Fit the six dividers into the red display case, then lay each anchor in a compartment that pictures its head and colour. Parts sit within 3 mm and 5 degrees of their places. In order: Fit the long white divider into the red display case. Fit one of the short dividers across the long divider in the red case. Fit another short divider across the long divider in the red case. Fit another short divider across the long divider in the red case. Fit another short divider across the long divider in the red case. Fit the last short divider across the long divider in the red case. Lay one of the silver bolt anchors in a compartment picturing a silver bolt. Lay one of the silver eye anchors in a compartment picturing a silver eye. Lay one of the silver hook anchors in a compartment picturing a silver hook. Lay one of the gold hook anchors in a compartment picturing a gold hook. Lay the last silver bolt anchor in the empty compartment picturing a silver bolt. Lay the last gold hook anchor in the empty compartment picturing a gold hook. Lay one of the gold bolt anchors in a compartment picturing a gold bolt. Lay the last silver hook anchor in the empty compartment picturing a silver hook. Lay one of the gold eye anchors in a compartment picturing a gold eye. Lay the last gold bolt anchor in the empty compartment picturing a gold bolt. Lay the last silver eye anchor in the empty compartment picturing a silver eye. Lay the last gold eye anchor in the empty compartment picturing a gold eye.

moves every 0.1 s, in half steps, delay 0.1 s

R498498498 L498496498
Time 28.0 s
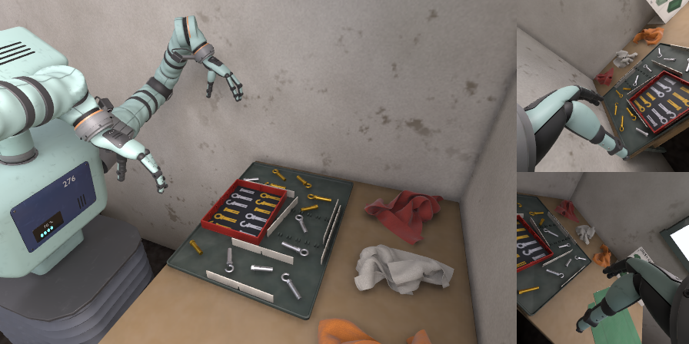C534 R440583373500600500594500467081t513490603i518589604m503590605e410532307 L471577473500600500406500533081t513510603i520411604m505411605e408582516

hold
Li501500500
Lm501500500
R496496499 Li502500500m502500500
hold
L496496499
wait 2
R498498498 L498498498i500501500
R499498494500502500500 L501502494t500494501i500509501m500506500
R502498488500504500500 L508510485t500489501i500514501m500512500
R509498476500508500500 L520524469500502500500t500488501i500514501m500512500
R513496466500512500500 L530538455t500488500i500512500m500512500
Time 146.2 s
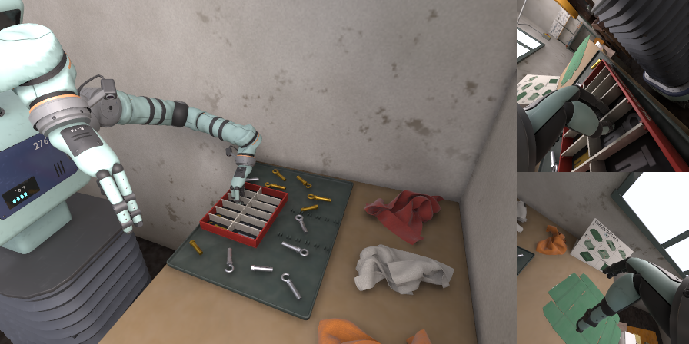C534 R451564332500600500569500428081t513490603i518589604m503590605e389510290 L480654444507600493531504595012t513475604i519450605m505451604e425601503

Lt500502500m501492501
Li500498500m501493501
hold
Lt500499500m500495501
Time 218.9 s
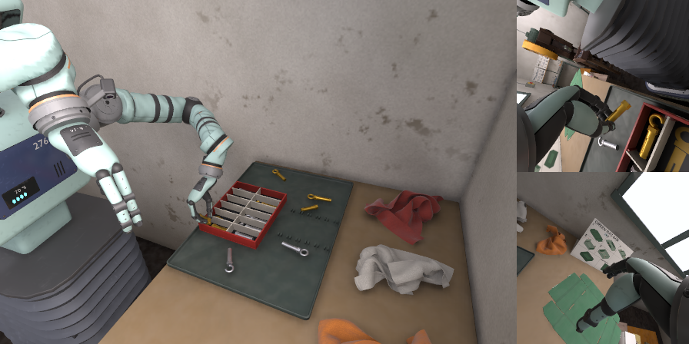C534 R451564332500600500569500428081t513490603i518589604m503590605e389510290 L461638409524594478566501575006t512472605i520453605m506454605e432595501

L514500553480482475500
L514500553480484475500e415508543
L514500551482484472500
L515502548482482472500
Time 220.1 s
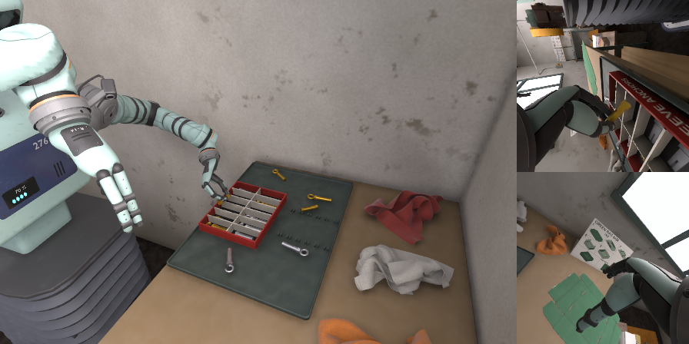C534 R451564332500600500569500428081t513490603i518589604m503590605e389510290 L470640432566567466544502590006t512472605i520453605m506454605e396603512

hold
L496498499
L496502499502502498500
L498510498
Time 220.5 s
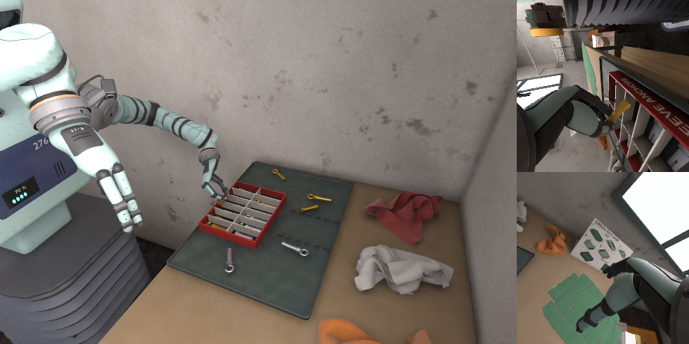C534 R451564332500600500569500428081t513490603i518589604m503590605e389510290 L469640432566567466544502590006t512472605i520453605m505454605e396604512

L498520498
L498522498
L498518498
L498512500
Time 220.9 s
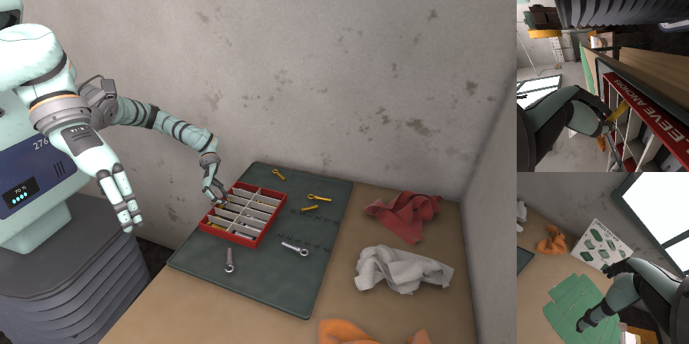C534 R451564332500600500569500428081t513490603i518589604m503590605e389510290 L470645432566566466545501589006t513472605i520453605m505454605e395607510

L498506500
L498502498
hold
hold
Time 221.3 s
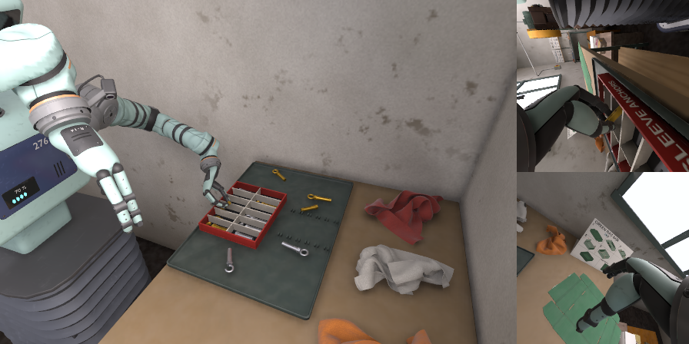C534 R451564332500600500569500428081t513490603i518589604m503590605e389510290 L470647432566566466545501589006t513472605i520453605m505454605e395608509

Lt501484495i499507497m500508496
Lt500495499i500502499m500503499
Lt500501500i500499500m500499500
Lt500501500i499498500
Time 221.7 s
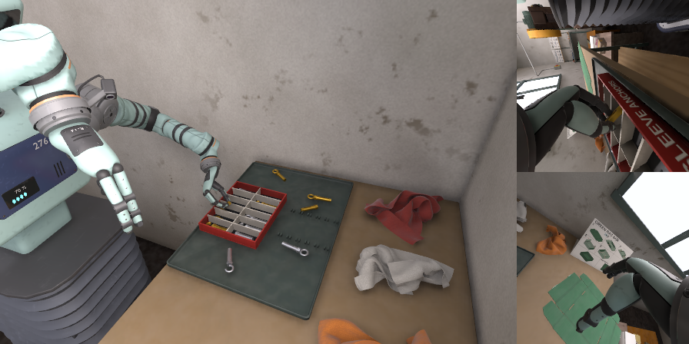C534 R451564332500600500569500428081t513490603i518589604m503590605e389510290 L470647432566567466545501589008t512474605i521453605m505454605e395608510

Lt500501500i499498500m500498500
Lt500502500i500498500m500498500
Lt500505499i500494500m500493500
Li500492500m500491500
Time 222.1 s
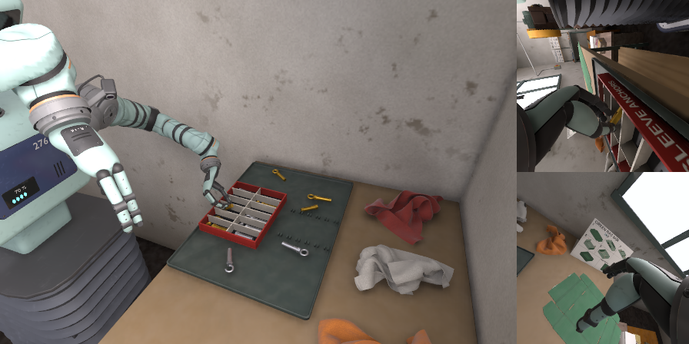C534 R451564332500600500569500428081t513490603i518589604m503590605e389510290 L470647432566567466545501589012t512476605i520450605m505451606e395608510

Lt501503500
Lt501501500
hold
Lt500499500i501498500
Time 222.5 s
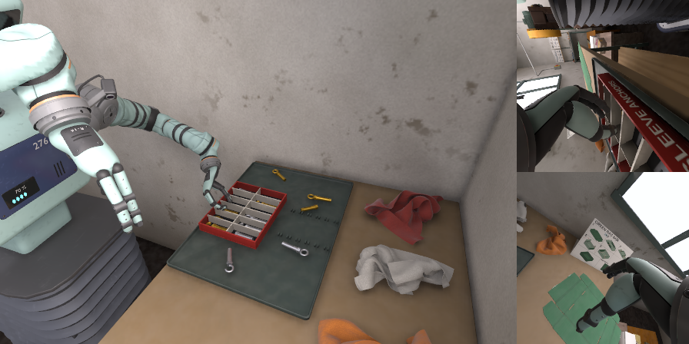C534 R451564332500600500569500428081t513490603i518589604m503590605e389510290 L470647432566567466545501589023t513479605i520444605m505443606e395608510

Lm501500500
hold
L498494498i500501500
L499488492503492504500
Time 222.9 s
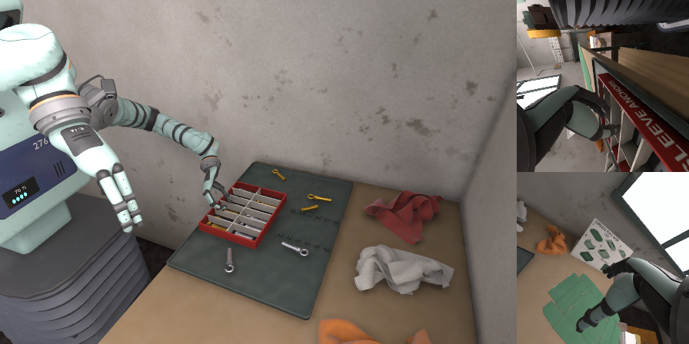C534 R451564332500600500569500428081t513490603i518589604m503590605e389510290 L470647432566567466545501589024t513479605i521442605m506443606e395608510

L500482484503480508500
L500480470506462515500e524496498
L501480455507446521500e527534476
L504482445504432526500e525582440
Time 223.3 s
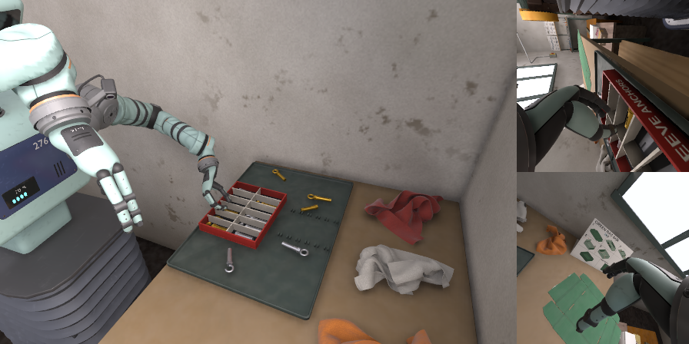C534 R451564332500600500569500428081t513490603i518589604m503590605e389510290 L470645428565574483525500597023t513478605i520443605m506443606e400609508

L508488444500424528500e531606410
L510490444496422529500e541602391
L510492444492422529500e544590376
L510494444488422528500e539576367
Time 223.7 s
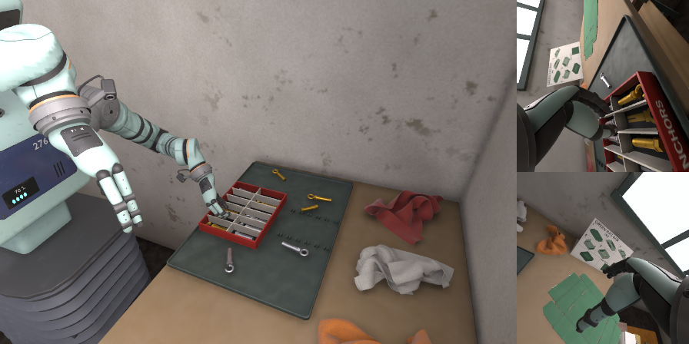C534 R451564332500600500569500428081t513490603i518589604m503590605e389510290 L472643417549586515470501595023t513478605i520443605m506443606e407630486

L508496446484422527500e528564358
L508496446481424525500e511552353
L508496446479424521500e501538356
L507496448476424518500e510516389
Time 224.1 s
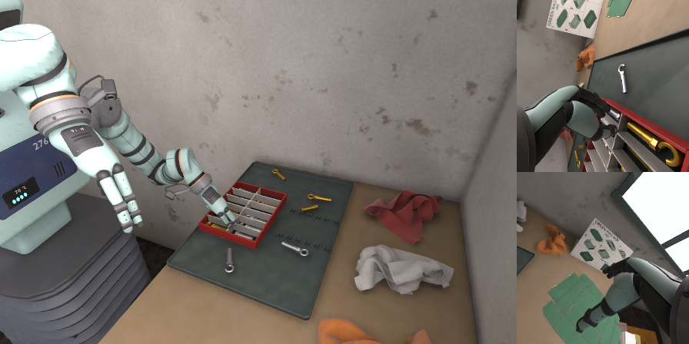C534 R451564332500600500569500428081t513490603i518589604m503590605e389510290 L474643405519596522422501563023t513478605i520443605m506443606e410642455

L505500451474424514500e521502424
L505512455473428508500e522496454
L506524461474436504500e517496475
L504528473482454503500e514494496
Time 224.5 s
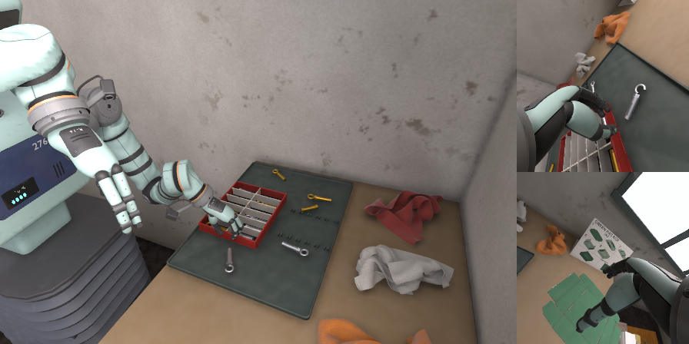C534 R451564332500600500569500428081t513490603i518589604m503590605e389510290 L475645394501600508401500512023t513478605i520443605m506443606e414642443

L500526484488474500500e512494510
L497516494494488499500e508498513
L498504500
hold
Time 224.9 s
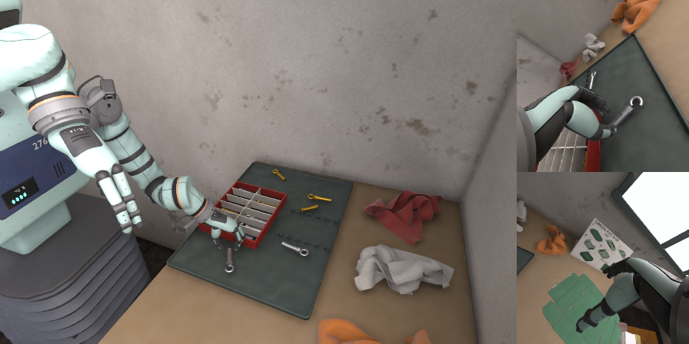C534 R451564332500600500569500428081t513490603i518589604m503590605e389510290 L475650391500600501400500493023t513478605i520443605m506443606e416641445

hold
L498504498
L498512498498500500500
L498518500
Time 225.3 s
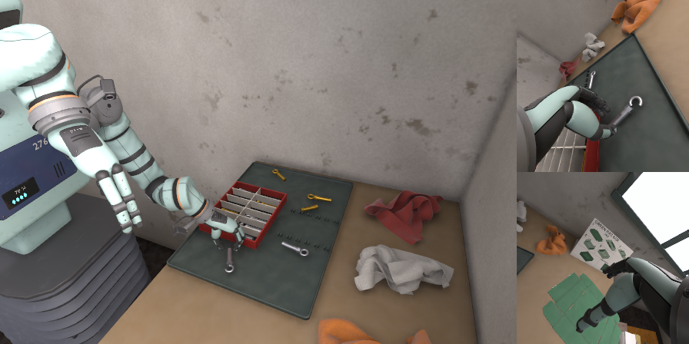C534 R451564332500600500569500428081t513490603i518589604m503590605e389510290 L475651391500600500400500494023t513478605i520443605m506443606e416641445

L498520502
L498516500
L498510500
hold
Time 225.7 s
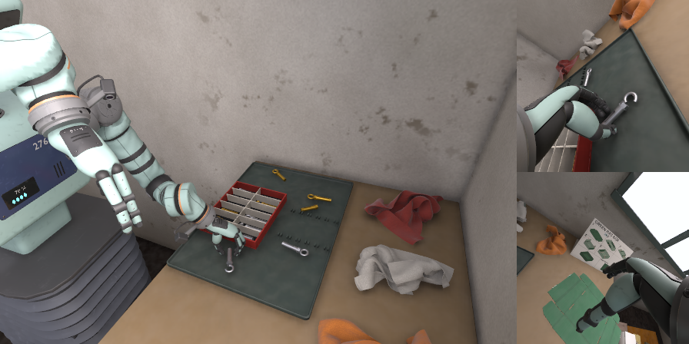C534 R451564332500600500569500428081t513490603i518589604m503590605e389510290 L475655391500600500400500494023t513478605i520443605m506443605e415641448

hold
Lt500497500i500503500m500503500
Lt500495500i500505500m500505500
Lm500505500
Lt500494500i500505500m500505500
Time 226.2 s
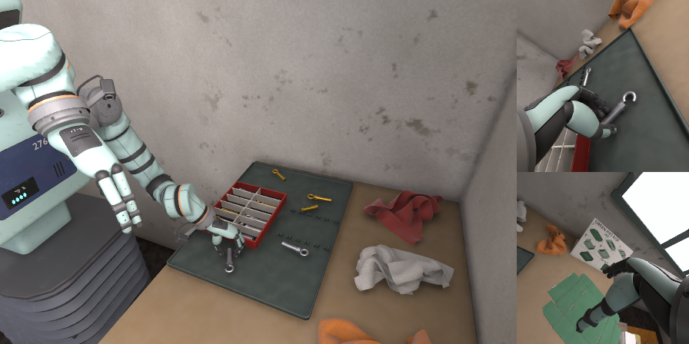C534 R451564332500600500569500428081t513490603i518589604m503590605e389510290 L475655391500600499400500494018t513477605i520447605m506446605e415641448

Lt500494500i500505500m500505500
Lt500493500i500505500m500505500
Lt500493499i500506500m500506500
Lt500497499i499500500m500506500
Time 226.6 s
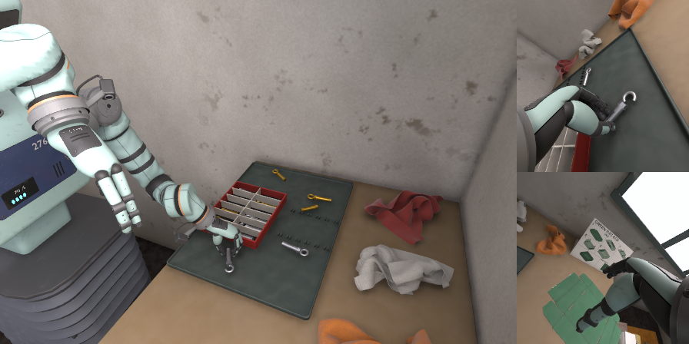C534 R451564332500600500569500428081t513490603i518589604m503590605e389510290 L475655391499600499400499494010t513474606i521451606m506452606e415641448

Lt500491497i499503498m499502498
Lt501484495i498506497m499504497
L498502500t502477491i498509496m499507495
Lt502477492i498509497m499509496
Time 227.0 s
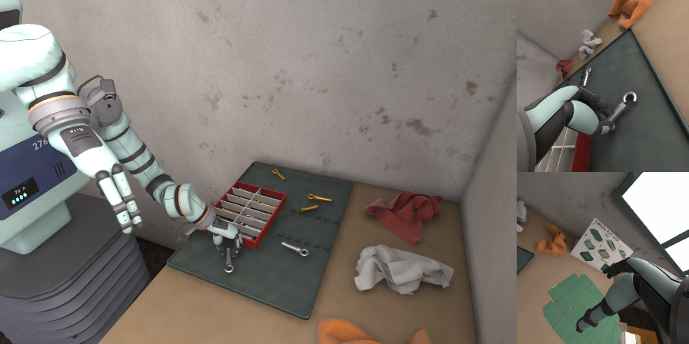C534 R451564332500600500569500428081t513490603i518589604m503590605e389510290 L475655391500600499400500494007t513472605i520452605m505453605e415641448

Li498510497
Lm499509496
Li498510496
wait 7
L499486504502504500500
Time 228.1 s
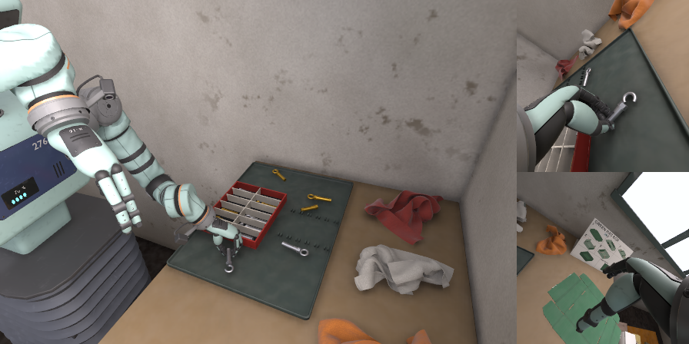C534 R451564332500600500569500428081t513490603i518589604m503590605e389510290 L475655390500600499400500494006t512471605i520452605m505453605e415641448

L499468508504510499500
L500440514504518499500e516492500
L499420520506526499500e522490497
L500430524510532499500
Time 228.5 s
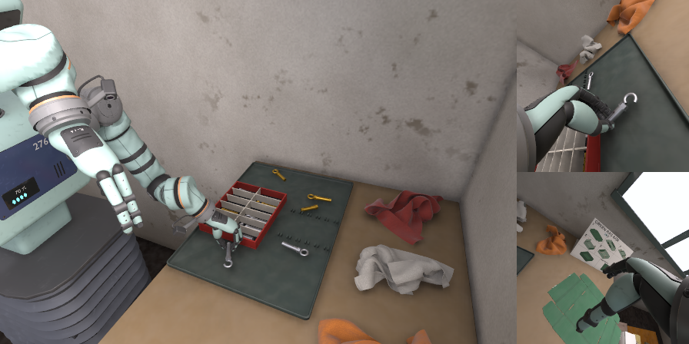C534 R451564332500600500569500428081t513490603i518589604m503590605e389510290 L475646393500600502400500504006t512471605i520452605m505453605e418640447

L500454526510534499500
L500476526510536497500
L500490526510536497500
L498496529508536497500
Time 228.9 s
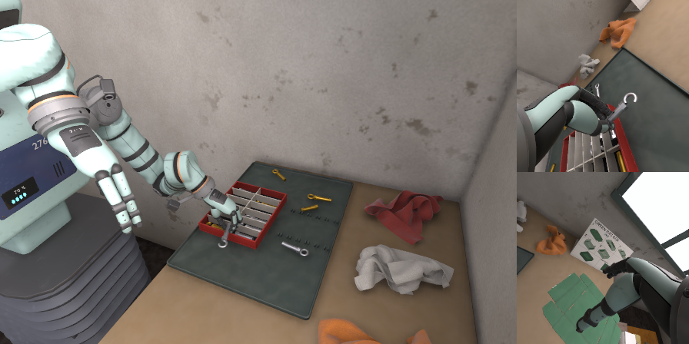C534 R451564332500600500569500428081t513490603i518589604m503590605e389510290 L476638399504600509405501530006t512471605i520452605m505453605e422637455

L498498529508536497500
L498498529507534495500
L498496527507534495500
L498496527507536495500
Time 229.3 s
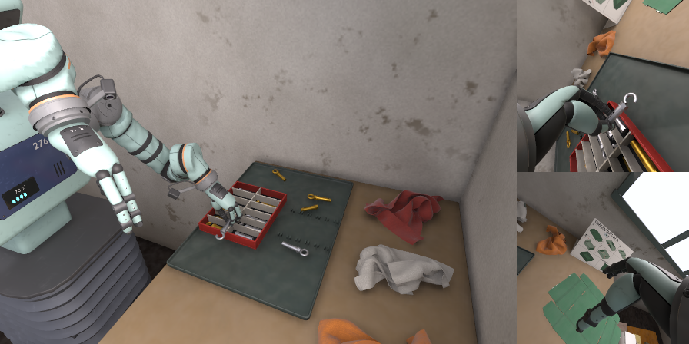C534 R451564332500600500569500428081t513490603i518589604m503590605e389510290 L476638405510599513416501554006t512471605i520452605m505453605e423633469

L498496527505536493500
L498498529505536493500
L498498529505534493500
L498498529505534493500
